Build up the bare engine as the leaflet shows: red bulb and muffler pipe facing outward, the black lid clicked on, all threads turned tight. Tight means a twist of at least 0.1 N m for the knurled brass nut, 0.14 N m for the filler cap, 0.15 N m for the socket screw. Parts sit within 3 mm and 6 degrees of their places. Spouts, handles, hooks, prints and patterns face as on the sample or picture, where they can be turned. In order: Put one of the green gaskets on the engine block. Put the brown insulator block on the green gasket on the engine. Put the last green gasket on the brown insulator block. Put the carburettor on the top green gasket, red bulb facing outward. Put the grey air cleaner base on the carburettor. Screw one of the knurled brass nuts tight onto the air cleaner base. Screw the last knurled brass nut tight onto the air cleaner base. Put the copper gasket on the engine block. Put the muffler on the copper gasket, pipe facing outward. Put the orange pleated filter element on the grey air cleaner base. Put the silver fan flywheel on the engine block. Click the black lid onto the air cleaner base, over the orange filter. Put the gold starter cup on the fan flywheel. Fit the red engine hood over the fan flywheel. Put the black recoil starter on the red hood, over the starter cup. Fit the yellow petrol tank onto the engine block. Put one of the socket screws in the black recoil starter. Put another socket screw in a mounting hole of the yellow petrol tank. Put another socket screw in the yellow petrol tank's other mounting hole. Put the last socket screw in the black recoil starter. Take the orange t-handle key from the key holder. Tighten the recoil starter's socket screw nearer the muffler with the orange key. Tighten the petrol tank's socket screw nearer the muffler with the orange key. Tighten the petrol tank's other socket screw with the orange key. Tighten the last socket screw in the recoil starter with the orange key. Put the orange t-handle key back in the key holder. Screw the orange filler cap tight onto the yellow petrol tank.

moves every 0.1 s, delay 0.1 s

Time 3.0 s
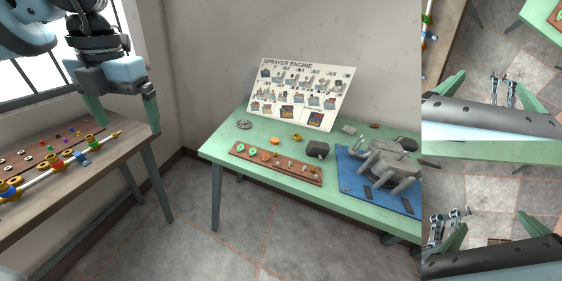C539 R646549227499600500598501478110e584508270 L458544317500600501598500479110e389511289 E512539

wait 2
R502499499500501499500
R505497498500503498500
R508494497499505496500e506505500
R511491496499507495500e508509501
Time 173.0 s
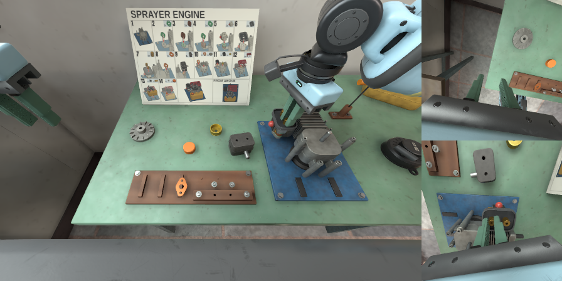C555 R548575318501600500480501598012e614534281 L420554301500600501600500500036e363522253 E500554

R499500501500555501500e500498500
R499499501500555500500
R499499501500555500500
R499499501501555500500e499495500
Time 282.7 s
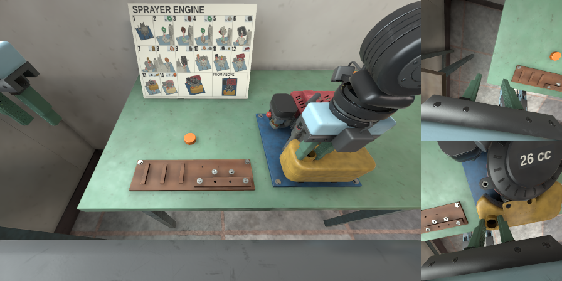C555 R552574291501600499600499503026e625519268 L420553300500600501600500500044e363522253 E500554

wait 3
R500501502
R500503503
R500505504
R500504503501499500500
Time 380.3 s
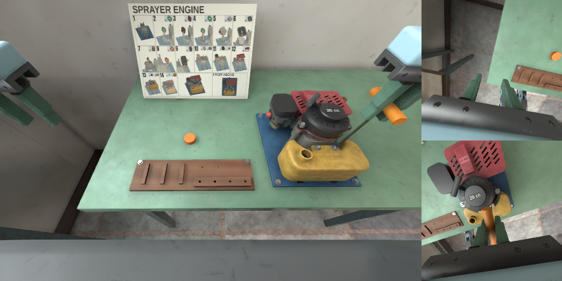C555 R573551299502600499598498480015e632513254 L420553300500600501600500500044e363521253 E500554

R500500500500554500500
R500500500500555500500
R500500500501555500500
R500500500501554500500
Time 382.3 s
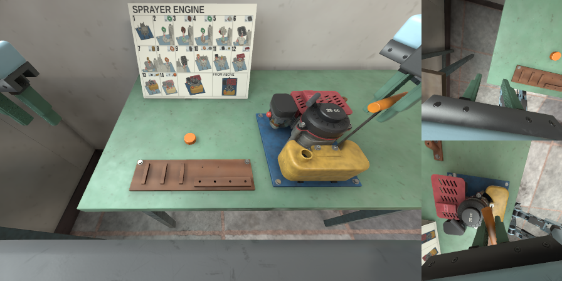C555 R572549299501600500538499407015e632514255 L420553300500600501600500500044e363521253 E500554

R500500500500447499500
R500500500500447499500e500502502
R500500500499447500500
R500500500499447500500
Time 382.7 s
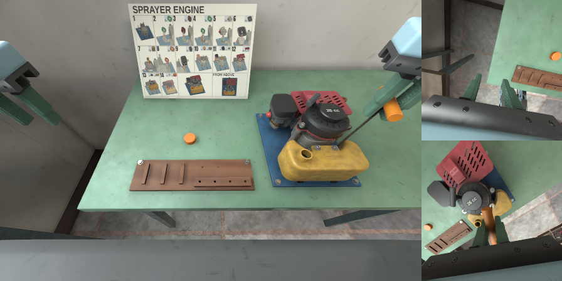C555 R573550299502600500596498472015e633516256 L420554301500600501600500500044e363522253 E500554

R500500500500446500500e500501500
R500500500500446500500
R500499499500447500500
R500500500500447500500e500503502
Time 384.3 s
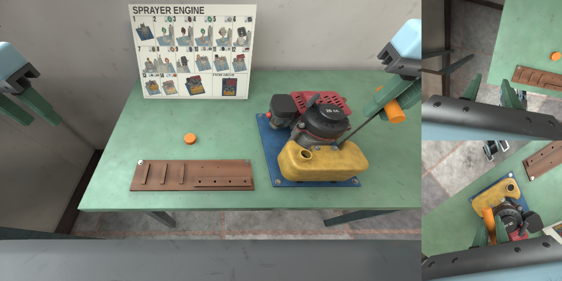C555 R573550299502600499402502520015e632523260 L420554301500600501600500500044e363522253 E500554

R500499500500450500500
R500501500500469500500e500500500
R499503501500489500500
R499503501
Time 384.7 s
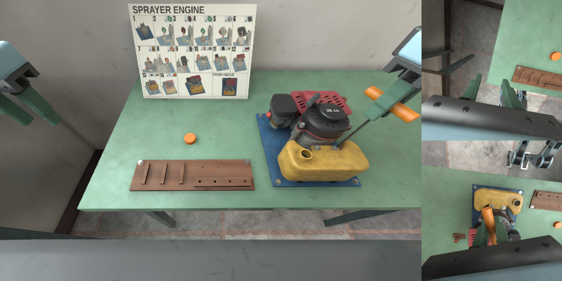C555 R573550299502600500407501463015e632522259 L420554301500600501600500500044e363522253 E500554

R500504500
R500503500
R500502500
hold
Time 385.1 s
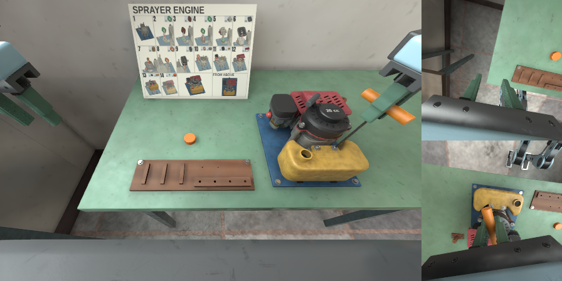C555 R572551299502600500407502463015e632522259 L420554301500600501600500500044e363522253 E500554

hold
R500501500500523501500
R501501500500546501500e501496496
R501501500500554501500
R500501500500555500500
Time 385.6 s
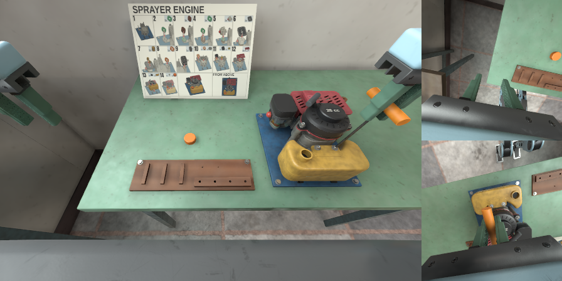C555 R573551299501600500400501505015e633521258 L420553300500600501600500500044e363521253 E500554

R500501500500555500500e500495498
R500501500500555500500
R500501500500555500500
R500501500500554500500e499494498
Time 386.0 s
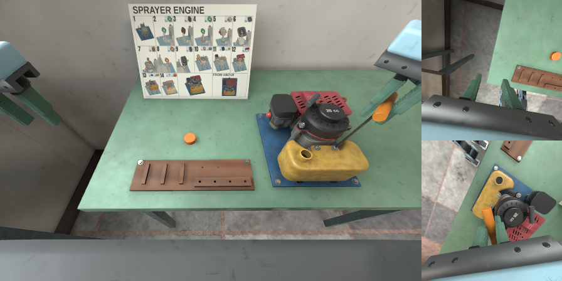C555 R573551299501600500436501577015e633520257 L420554301500600501600500500044e363521253 E500554

R500500500500554500500
R500500500500554500500
R500500500500555500500e500496498
R500500500500555500500
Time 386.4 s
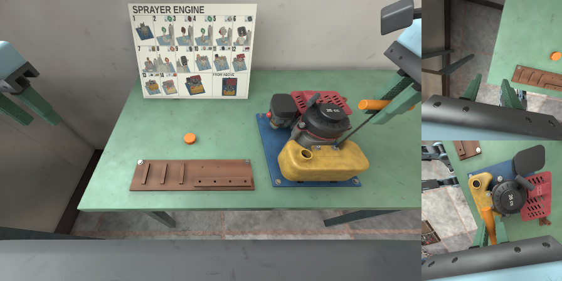C555 R573551299502600500513500599015e633518257 L420553300500600501600500500044e363521253 E500554

R500500500500554500500e500494497
R500500500500552500500
R500500500500539500500
R500500500500526500500
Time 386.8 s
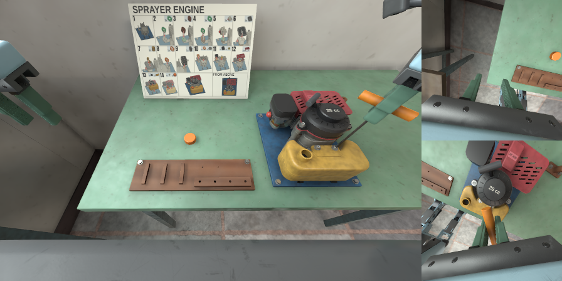C555 R573551299502600499579499562015e633516256 L420553300500600501600500500044e363521253 E500554

R500500500500519500500
R500500500500518500500e500496498
R500500500500518500500
R500500500500520500500
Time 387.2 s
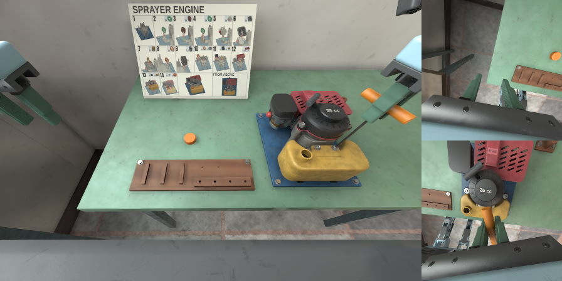C555 R573551299502600499594499535015e633515255 L420553300500600501600500500044e363522253 E500554

R500500500500533500500
R500500500500547500500e500495497
R500500500500553500500
R500500500501554500500
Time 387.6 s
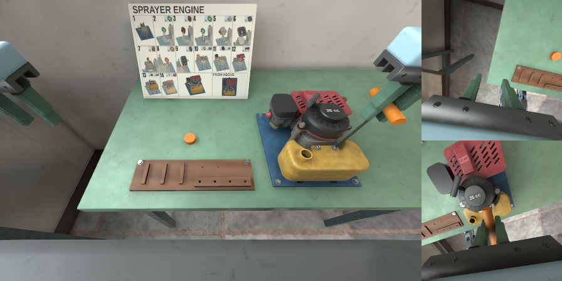C555 R573551299502600499598498480015e633514254 L420554300500600501600500500044e363521253 E500554

R500500501501554500500e500495497
R500500501500552500500e500499500
R500500500500539500500
R500500500500526500500
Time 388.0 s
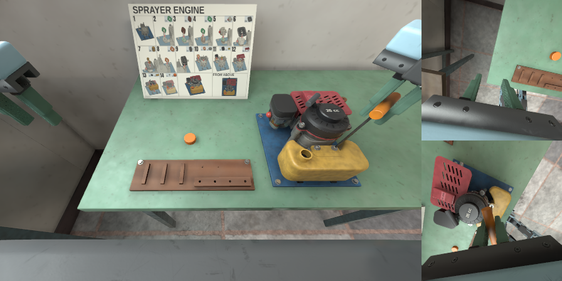C555 R573551299502600499556498417015e632513254 L420554301500600501600500500044e363522253 E500554

R500500500501520500500
R500500500500518500500
R500500500500518500500
R500500500500520500500
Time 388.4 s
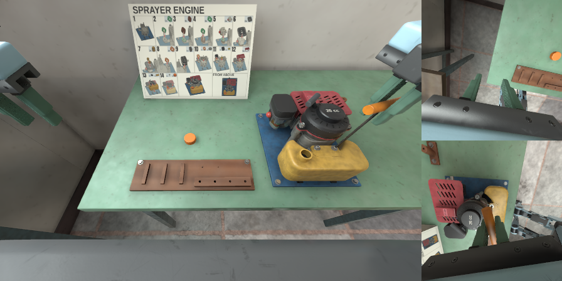C555 R573551299501600499528499404015e633513254 L420554301500600501600500500044e363522253 E500554

R500500500500533500500
R500500500500543500500
R500500500500530500500e499495498
R500500500500511500500
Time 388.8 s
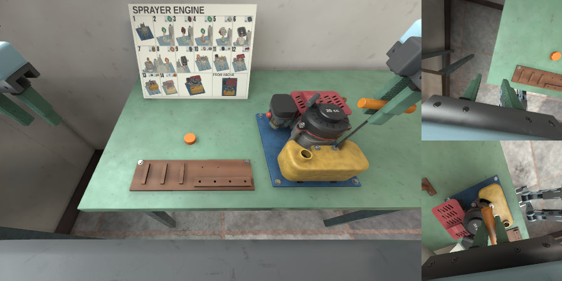C555 R573551299501600499479500402015e632512254 L420554301500600501600500500044e363522253 E500554

hold
hold
R500497500500493500500e501505502
R500494500500485500500
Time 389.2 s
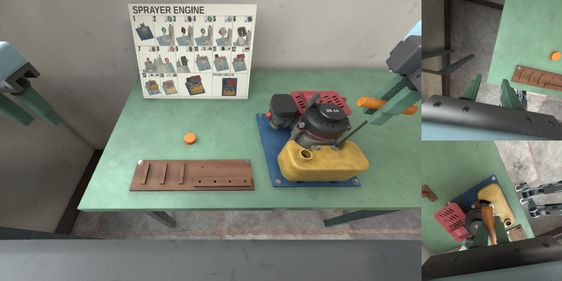C555 R573551299501600499476500403015e632511253 L420554301500600501600500500044e363522253 E500554

R500496500500469500500
R500498500500455500500
R500500500500449500500
R500500500500447500500
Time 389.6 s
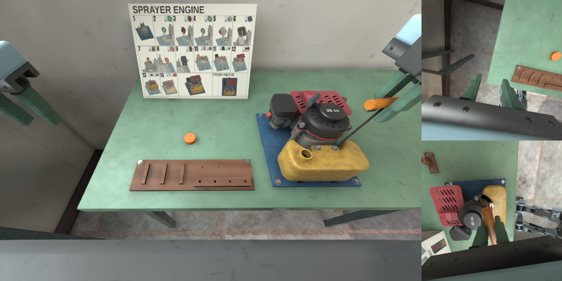C555 R573550299501600499528499404015e632513255 L420553300500600501600500500044e363521253 E500554

R500500500500447500500
R501500500500447500500e500504502
R500500500500447500500
R500500500500446500500
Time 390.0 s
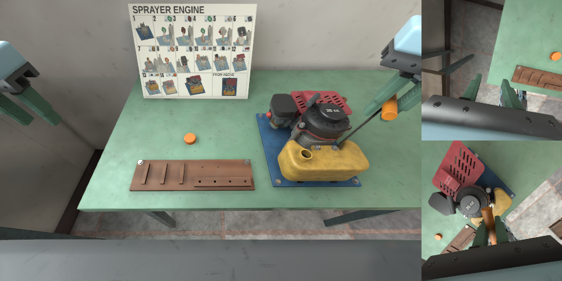C555 R573550299501600499588499453015e633516256 L420553300500600501600500500044e363522253 E500554

R500500500500446499500e500501501
R500500500500447499500
R500500500500447500500e500500500
R500501500499447500500
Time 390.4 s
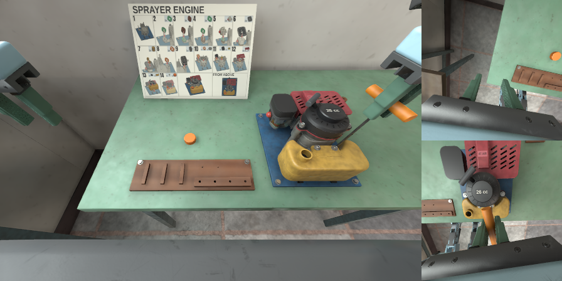C555 R573550299502600500595498532015e633517257 L420554300500600501600500500044e363522253 E500554

R500500500500447500500
R500500500500447500500
R500500500500446500500e500503501
R500500500500446500500
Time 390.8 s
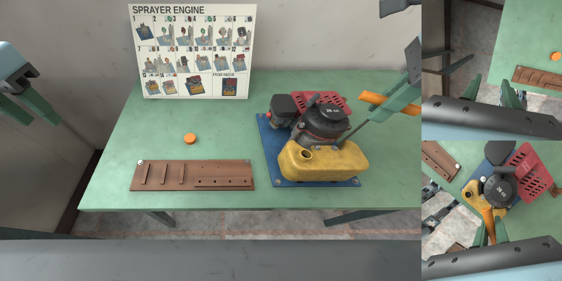C555 R573550299501600499543500590015e632519258 L420554300500600501600500500044e363521253 E500554

R500499500500447500500
R500500500500447500500e500504502
R500500500500447500500
R500500500500447500500
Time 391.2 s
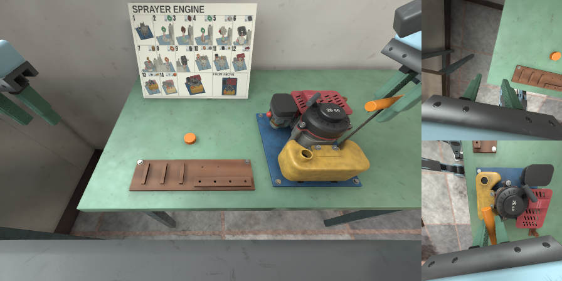C555 R573549299501600499464501593015e632521258 L420553300500600501600500500044e363521253 E500554

R500500500500446500500e500502501
R500500500500446500500
R500500500500447500500e500500500
R500500500500447500500
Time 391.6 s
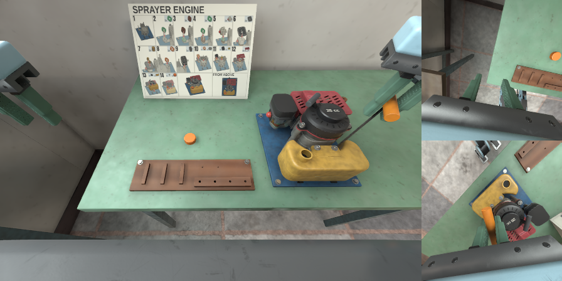C555 R573550299502600499408502539015e632522259 L420553300500600501600500500044e363521253 E500554

R500499500500447500500e500495498
R500500500500450500500
R500501500500469500500
R500503500500489500500
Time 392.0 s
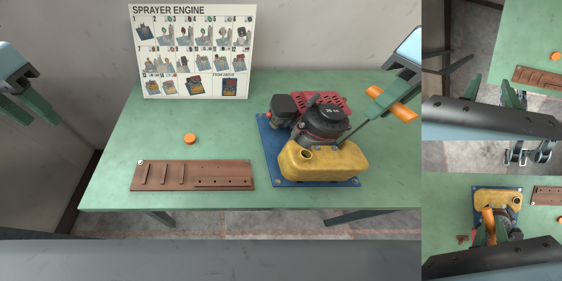C555 R573550299502600500406501467015e632522259 L420554301500600501600500500044e363522253 E500554

R499503500
R500504500
R500503500
hold
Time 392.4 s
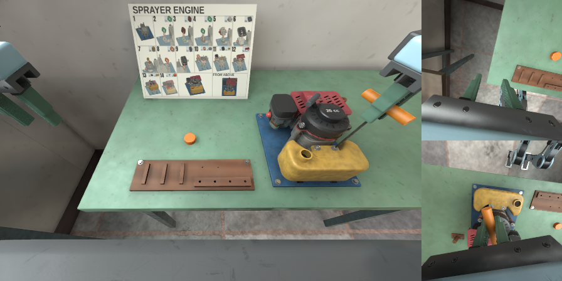C555 R572551299502600500407501463015e632523259 L420554301500600501600500500044e363522253 E500554

hold
R500501501500523501500
R500501501500545501500e501495496
R500501500500554500500
R500501500500555500500
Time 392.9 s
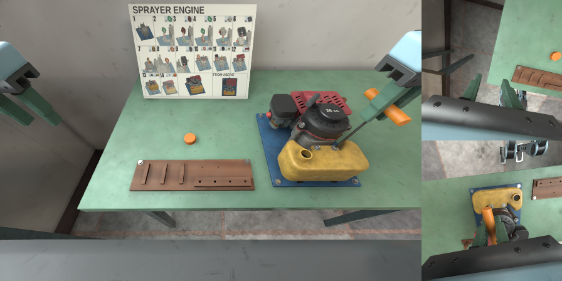C555 R572551299501600499400501495015e633522259 L420554300500600501600500500044e363522253 E500554

R500501500500554500500e501496497
R500501500500554500500
R500501499500555500500
R500501500500555500500e500494497
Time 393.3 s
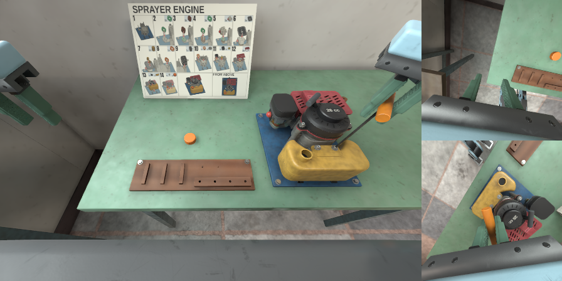C555 R573551299501600500428501570015e633520258 L420553300500600501600500500044e363521253 E500554

R500500500500554500500
R500500500500554500500
R500500500500554500500e500495498
R500500500500554501500
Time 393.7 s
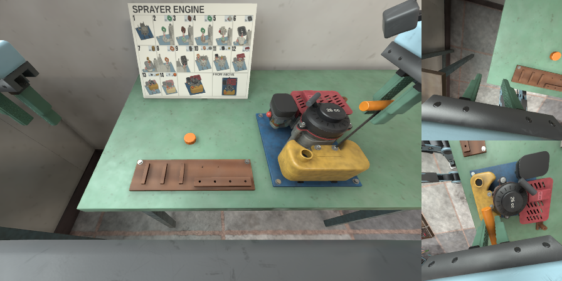C555 R573551299502600500502500600015e633518257 L420553300500600501600500500044e363521253 E500554

R500500500500554500500
R500500500500555500500e500495497
R500500500500555500500
R500500500500555501500
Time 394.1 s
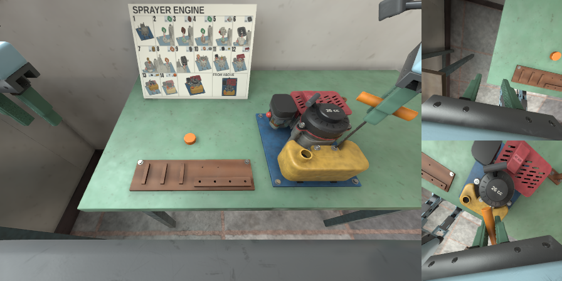C555 R573551299502600500575499566015e633516256 L420554300500600501600500500044e363521253 E500554

R500500500500554500500e500494497
R500500500500554500500
R500500500500554500500
R500500500500555500500e500495497
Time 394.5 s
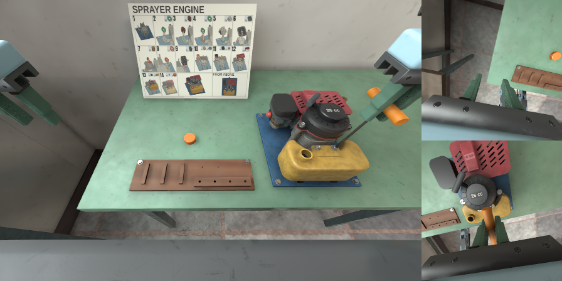C555 R573551299502600499600498490015e633514254 L420553300500600501600500500044e363521253 E500554

R500500500500555500500
R500500500500554500500
R500500500500554500500
R500500500500555500500
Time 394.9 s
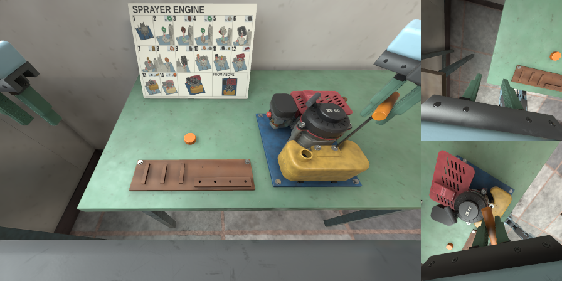C555 R573551299502600499568498427015e633512254 L420553300500600501600500500044e363521253 E500554

R500500500501555500500
R500500500501550500500
R500500501500531500500
R500500501500512500500
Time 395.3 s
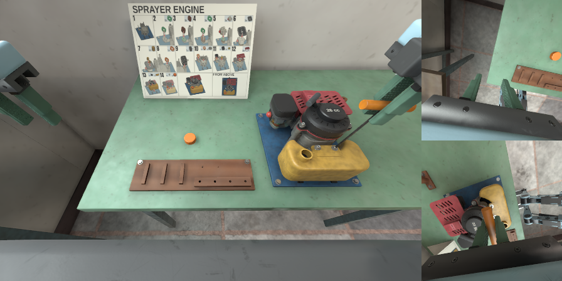C555 R573551299501600500485500401015e633511253 L420553300500600501600500500044e363521253 E500554

hold
hold
R500497500501493500500
R500494500501485500500e500506504
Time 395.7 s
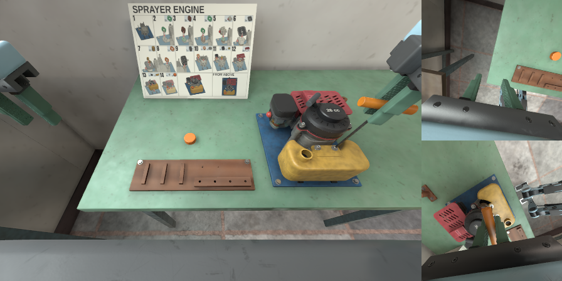C555 R573551299501600499475500403015e632511253 L420553300500600501600500500044e363521253 E500554

R500496500500470500500e500509506
R500499500499457499500e500505504
R500500500500451499500
R500499500500450500500
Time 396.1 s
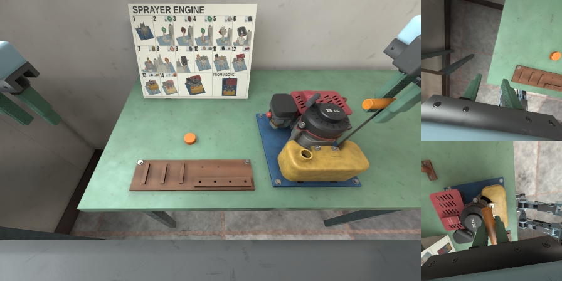C555 R573550299502600499517499402015e632514255 L420553300500600501600500500044e363521253 E500554

R501500500499450500500
R501500500499450500500e500503502
R500500500500450500500
R499500500500450500500
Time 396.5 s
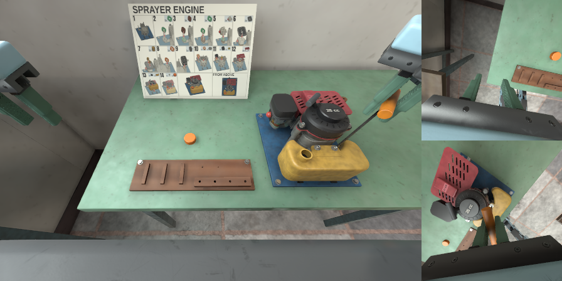C555 R573550299502600499580498440015e632516256 L420553300500600501600500500044e363521253 E500554

R500500500500450500500e499502502
R500500500500449500500e500499499
R500500500500449500500
R500500500500450500500
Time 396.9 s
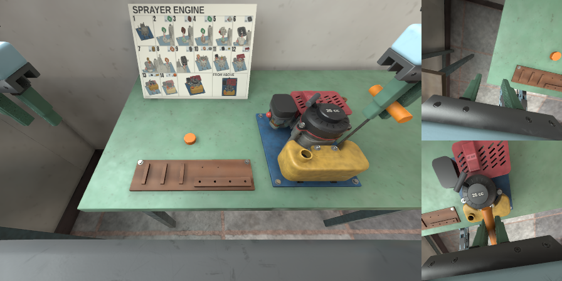C555 R573550299502600499599499512015e633517256 L420554300500600501600500500044e363522253 E500554

R500500500500450500500e500504502
R500500500500450500500
R500500500500450500500
R500500500500450500500e499502502
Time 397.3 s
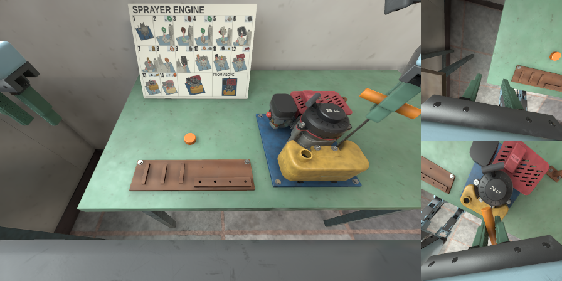C555 R573550299501600499564500577015e633519257 L420553300500600501600500500044e363521253 E500554

R500500500500449500500
R500500500500449500500
R500500500500450500500e500502501
R500500500500450500500
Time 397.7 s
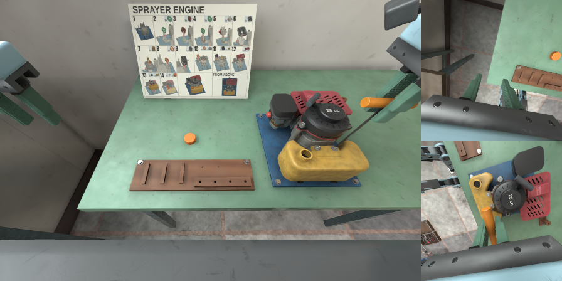C555 R573550299501600499493501600015e632521258 L420554300500600501600500500044e363522253 E500554

R500500500500450500500
R500500500500453500500
R500500500500470500500
R499502500
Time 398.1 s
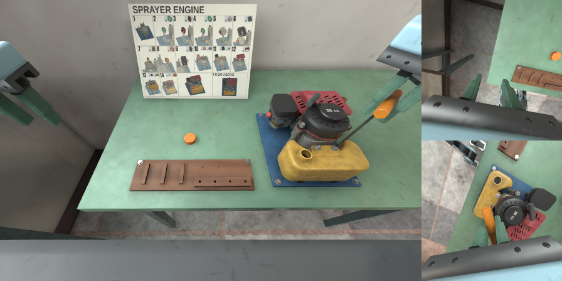C555 R573550299501600499427501569015e632523259 L420553300500600501600500500044e363521253 E500554

R499504501
R500505501501500500500
hold
hold
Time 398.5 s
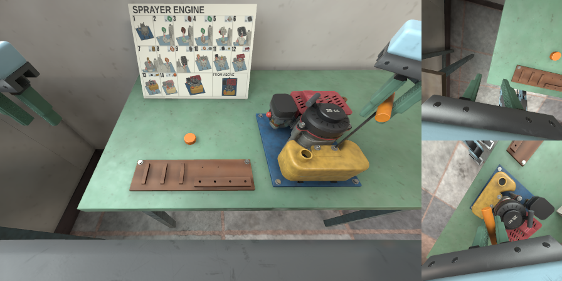C555 R572551299501600500421501562015e632523260 L420553300500600501600500500044e363521253 E500554

R500501500500518500500
R500501500500537500500e501495497
R500501500500543500500
R500501500500543500500
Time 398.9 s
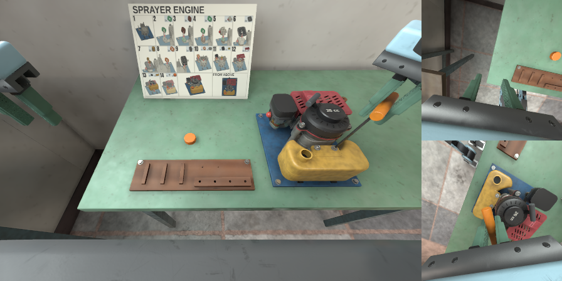C555 R572552299501600500440501580015e633523259 L420554301500600501600500500044e363522253 E500554

R500501500500543500500
R500501500500543501500e500495497
R500500500500544501500
R500500499500542500500
